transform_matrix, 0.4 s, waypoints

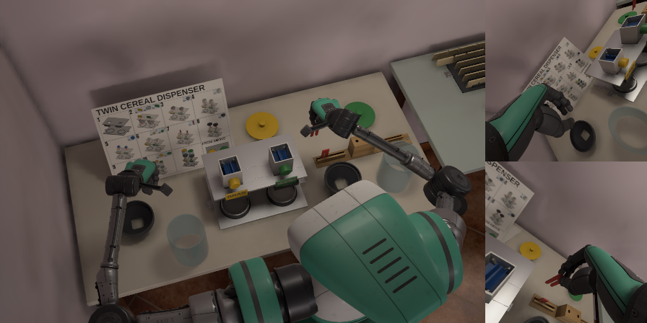R 558 -146 1032, 15 0 -99, 99 1 15, 0, tips 15 40 124, 24 54 125, 7 54 125, -10 43 56, -22 42 51. L 468 374 1067, 0 1 -100, -91 42 0, 11, tips 15 -34 124, 24 -60 126, 6 -60 125, -10 -40 66, -21 -39 59. Base. Camera -319 304 2464, 49 -12 -86, -27 -96 -2
right matrix: -0.005 0.989 0.149 0.558 1.000 0.005 0.001 -0.146 0.000 0.149 -0.989 1.032; gripper: 0.000; thumb: 0.015 0.040 0.124; index: 0.024 0.054 0.125; middle: 0.007 0.054 0.125; ring: -0.010 0.043 0.056; little: -0.022 0.042 0.051
left matrix: -0.422 -0.906 -0.001 0.468 -0.906 0.422 0.010 0.374 -0.009 0.005 -1.000 1.067; gripper: 0.011; thumb: 0.015 -0.034 0.124; index: 0.024 -0.060 0.126; middle: 0.006 -0.060 0.125; ring: -0.010 -0.040 0.066; little: -0.021 -0.039 0.059
base: 0.000 0.000 0.000

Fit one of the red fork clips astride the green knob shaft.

right matrix: -0.006 0.989 0.147 0.556 1.000 0.006 0.002 -0.043 0.001 0.147 -0.989 1.079; gripper: 0.001; thumb: 0.017 0.057 0.117; index: 0.022 0.046 0.122; middle: 0.006 0.046 0.121; ring: -0.010 0.044 0.055
left matrix: -0.422 -0.906 -0.001 0.468 -0.906 0.422 0.009 0.374 -0.008 0.005 -1.000 1.066; gripper: 0.012
